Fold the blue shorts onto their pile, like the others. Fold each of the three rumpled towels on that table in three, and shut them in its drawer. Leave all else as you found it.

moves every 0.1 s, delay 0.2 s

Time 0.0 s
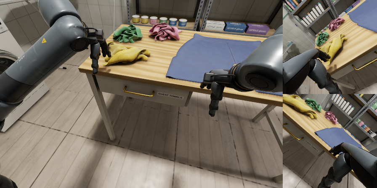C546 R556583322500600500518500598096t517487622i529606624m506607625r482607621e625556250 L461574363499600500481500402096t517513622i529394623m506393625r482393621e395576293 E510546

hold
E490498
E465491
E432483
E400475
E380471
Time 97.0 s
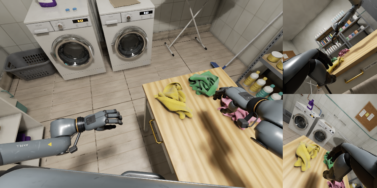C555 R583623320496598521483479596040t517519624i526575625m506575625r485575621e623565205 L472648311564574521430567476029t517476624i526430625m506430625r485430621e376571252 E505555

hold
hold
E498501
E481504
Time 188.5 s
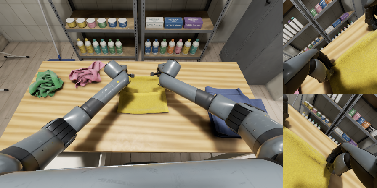C558 R531669384500600501496499600000t519545620i525561625m506560624r487555621e582601286 L474667383500600501493501400001t519456620i525439624m506438624r487444621e434609277 E497558

R500488495503499500500i499483494m500492497 L499489495503500501500i499517494r500501500
R500481493505500500500 L500482493505500501500m500510496
R501477488508500499500t502518491i499483493 L501478488508500500500
R501476485511500500500i499482493m500491497r500499500 L501476485511500500500
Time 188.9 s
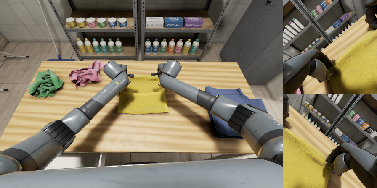C558 R531666382500600503496497600000t519545620i525561625m506560624r487555621e584601284 L474664381500600503493503400001t519456620i525439624m506438624r487444621e432610274 E497558

R500478482513500500500 L500477482512500500500t501481491
R500481479513500500500 L500480479513500499500
R500484477514500500500t502519491e515506472 L500484477514500500500
R500486474515500500500e513506470 L501486474514500500500i499517493
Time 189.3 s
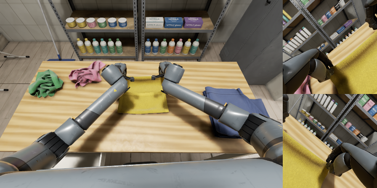C558 R532656377501598518496482598000t519544620i525560625m506560624r487554621e591603276 L474655376500598518493518402001t519456620i525439625m506438625r487445621e427615265 E497558

R499489471515500500500 L501489471515500500500
R500493471515500500500m500491496r500499500 L500492470515500500500e495507457
R500498471515500500500 L500497470515500500500e498505457
R500503471515500500500t502520491 L501503471515501500500r500501500
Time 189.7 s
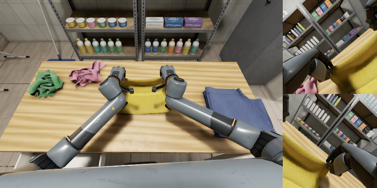C558 R531650366501592539496461592000t518544620i525560625m506560625r487554621e596606263 L474648366500592539494538408001t519455620i525439625m506438625r487445621e424619248 E497558

R500508472514500500500 L501509471514501500500
R500512472514500500500e502503475 L500513471513500500500i499518493e508500460
R500515472514500500500i499482493m500490496 L501516471513500500500
R500517474514500500500r500499500 L501519473512501500500
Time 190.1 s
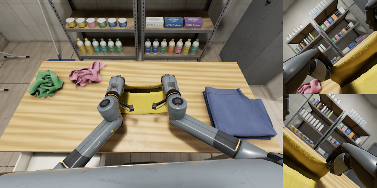C558 R532650355501582558496442581000t518544621i525559625m506560625r487553621e598609248 L474648354500581558494558419001t519455620i525438625m506438625r487445621e425621229 E497558

R499519476512500500500 L500521475512501500500
R499519479511500500500t503519491 L499521478511501499500m500511495
R499518482510499500500 L499520482510501499500
R500517485508499500500 L500518485508500500500
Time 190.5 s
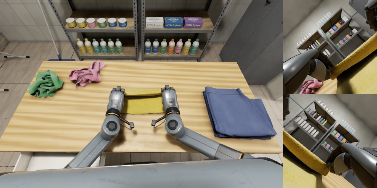C558 R531656344502568573496427568000t518546620i524554623m506560625r487553621e598610242 L474654343499568573494573432001t519455620i525438625m506437625r487446621e420619221 E497558

R500514490506500500500t503519490m500489495 L500514489506500500500
R500510494504500500500i499486494r500499500 L500510493504500500500
R500501500500500500500 L500500502499500500500
hold
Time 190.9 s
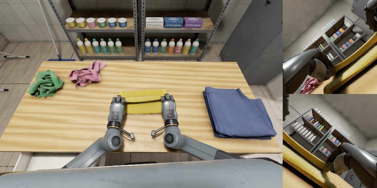C558 R531662338501558581495419558000t518547621i524555624m506560625r487552621e596611242 L474661337501558581494581442000t519455620i525438625m506437625r487446621e415617224 E497558

R499501503 L499503502497500501500
hold
hold
R500500503 B500500500
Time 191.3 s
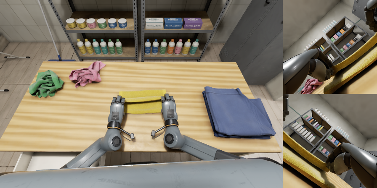C558 R531662338501558582496418558000t518547621i524555624m506560625r487551621e596611243 L474660338501557582494582443000t519455620i525438625m506437625r487446621e415617226 E497558

R500496502
R500492502
R500491500
hold
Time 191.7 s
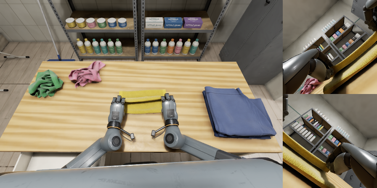C558 R531660337501558581495419558000t518547621i524555624m506560625r487551621e597611241 L474660337500559581494581441000t519455620i525438625m506437625r487446621e416617224 E497558

R500499499
R501501500
hold
R500500500
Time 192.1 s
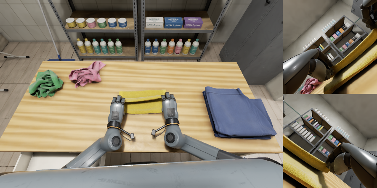C558 R531658338501558581495419558000t518547621i524555624m506560625r487551621e597610241 L474660337500559581494581441000t519455620i525438625m506437625r487446621e416617224 E497558

hold
hold
R500500500498500500500 L500499500498500500500
R499500501496500500500 L500497501496500500500
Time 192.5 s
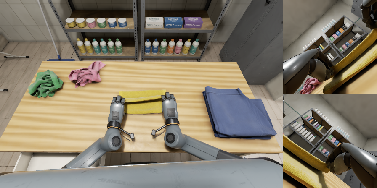C558 R531658337501558581495419558000t518547621i524555624m506560625r487551621e598610240 L474661337500559581494581441000t519455620i525438625m506437625r487446621e416617224 E497558

R499499501493500500500 L500495500494500499500
R500499501491500500500 L500494500491500499500
R500500501488500500500 L500494501488500500500
R500501501487500500500 L500495502487500500500
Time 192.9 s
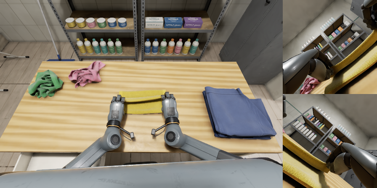C558 R531658337501563577495423563000t518547621i524555624m506560625r487551621e598610239 L474660337500563577494577437001t519455620i525438625m506437625r487446621e416617221 E497558

R499501501487500500500 L500496501488500500500
R499503501488500500500 L500498501489500500500
R499505499492500500500 L499502499493500500500
R500508497 L500507497
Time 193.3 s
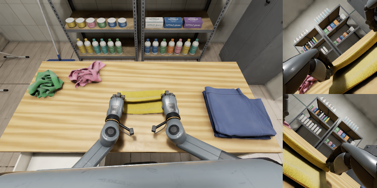C558 R531659338501577564495436577000t518546621i524555624m506560625r487551621e598609237 L474658337501577564495564423001t519455620i525438625m506438625r487446621e424618214 E497558

R501509496 L500509496
R500507497 L500508497
R500504499
hold
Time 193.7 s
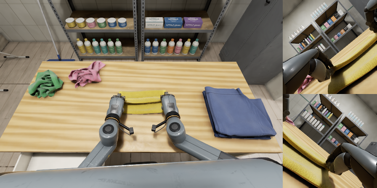C558 R531663336501581559495441581000t518546621i524554624m506560625r487551621e598610236 L474661336501581559495559419001t519455620i525438625m506438625r487446621e427618212 E497558

R500500500 L500501500499500500500
hold
hold
R500500500498500500500 L500499499499500500500t502482491
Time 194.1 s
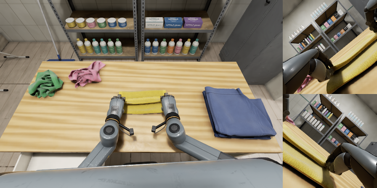C558 R531663336501581559495441581000t518546621i524554624m506560625r487551621e598610236 L474662336501581559495559419001t519455620i525438625m506438625r487446621e427619212 E497558

R500500499497500500500t502514493i499489495m500491496r500502500 L500498499497501500500t501485493i499516494m500510496
R500500499496500500500t500501499i500498499m500496498r499506500 L500498500496500500500t500491496i499513496m500508497r500498500e509501495
R500500499496500501500t499490503i500504501m500499500r499507500 L500499499497500501500t499503501i500505498m500503498r500494500e509501496
R500499498496499501500t499484503i501509501m500504500r499507499 L500499498497500501500t498513503i500499500m500499499r499492500
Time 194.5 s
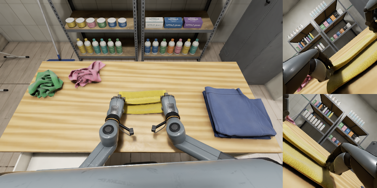C558 R531663336501582557495443582000t518546621i524554624m506560625r487551621e598610236 L474662335501582557495557418001t519455620i525438625m506438625r487446621e428619212 E497558

R500499498496499500500t499486503i500505501m500502500r500505500 L500499498496500500500t498513503m500500499
R500499498495500500500t500487501i501508500m500507500r499508500 L499499498495500500500t499516502i501493500m500494500r499493500
R500500497494501500500t500497500i500501500m500501500r500503500 L499499497494500500500t500507501i500497500m500498500r500497500
R499500496492500500500t500495500i501506500m500506500r499507500 L500499496493500500500t500507500i501494500m500494500r499493500
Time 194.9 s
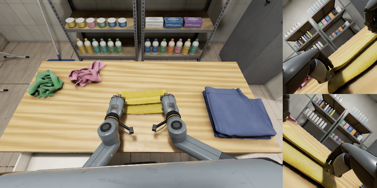C558 R531663335500586552495448586012t517533624i525561625m506561625r486559621e598609235 L474661334501586552494552415010t517465623i525439625m506438624r486439621e430619210 E497558

R499500495491500500500t500499500i500502500m500502500r500502500 L500500496492500501500t500501500i500498500m500498500r500497500
R500500494491500500500t500494500i501507500m500507500r499507500 L500500495491500501500t500505500i501493500m500493500r499493500
R500500494492500500500t500494500i501506500m500506500r499506500 L500500494491499500500t500504500
R500500496495500500500 L500500495
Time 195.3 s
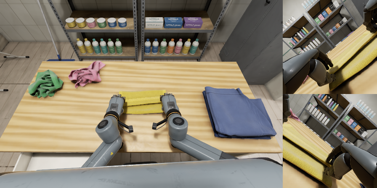C558 R531664333500591541496459591022t517527624i525566625m506566625r486566621e599609235 L474662332501591542493542410025t517474624i525433625m506433624r486432621e428619212 E497558

L500500498498500500500i500499500
hold
hold
R499497502498500499500t500499500i500501500m500501500r500501500 L501497503498500500500t500502500i500499500m500499500r500499500
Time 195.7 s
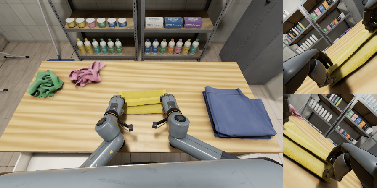C558 R531664331499594534496466594033t517522624i526572625m506572625r485572621e599609236 L474662330500594534494534406034t517478624i526428625m506428624r485428621e426618213 E497558

R498494505495500499500t500498500i500502500m500502500r500502500 L502494505495500500500t500503500i500497500m500498500r500497500
R497491508492500500500t500497500i500503500m500503500r500503500e502498518 L503492507492500500500t500503500m500497500
R496490511489500500500t500498500i500502500m500502500r500502500 L503490510490499500500t500503500
R496491513487500500500t500496500i500504500m500504500r500504500 L503491513487499500500t500504500i500497500m500496500r500497500
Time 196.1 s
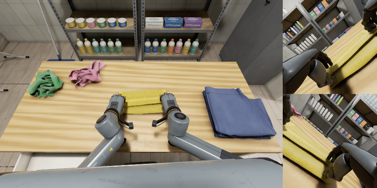C558 R530663332500595531496469595035t517521624i526573625m506573625r485573621e599609238 L474661331501595531494531405036t517479623i526427625m506427624r485427621e425619216 E497558

R497493516485500500500t500498500i500502500m500502500r500502500 L503493516485500501500t500503500m500498500r500498500
R498496519484500499500t500496500i500504500m500504500r500504500 L502497519484500501500t500503500i500496500m500497500r500497500
R499499521484500500500t500498500i500501500m500501500r500501500 L501500520484500500500
R499502521485500500500t500496500i500503500m500503500r500503500 L500502520485500500500t500503500i500497500m500497500r500497500
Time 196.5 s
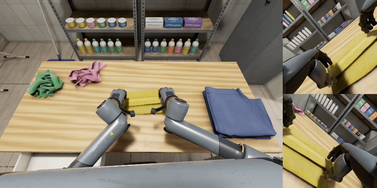C558 R529659337500599512496488599042t517518624i526576625m506577625r485577621e599608249 L476657335500599513494512401043t516483623i526424625m506423624r485423621e426621229 E497558

R500503518486500500500 L499503517486500500500
R500506510491499500500 L499506511491500500500
R499509504 L500509504
R500510500499500500500 L500510500
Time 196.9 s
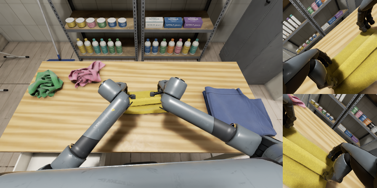C558 R529660344501600492496508600047t516515624i526578625m506579625r485579621e595607262 L476658342500600492494492401048t516485623i526421625m506421624r485421621e430621245 E497558

R500509499 L500509499
R500506500 L500506500
hold
hold
